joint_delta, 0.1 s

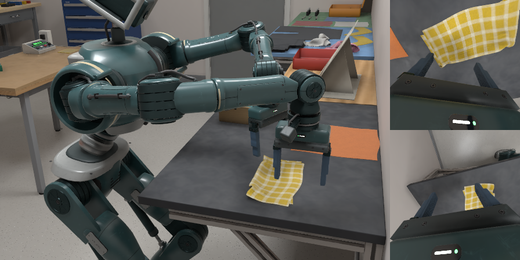R joints 104 28 -103 66 -76 89 -53, 576 -190 891, 0 0 -100, -100 -1 0, 90. L joints 104 18 -103 93 99 -80 44, 464 27 858, 7 0 -100, -50 -87 -4, 97. Torso joints 263. Base. Camera 683 -1078 1358, -35 86 -37, 93 36 -4

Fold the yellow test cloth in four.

R501502499505498497503500 L486469500450510497566504 B500500500
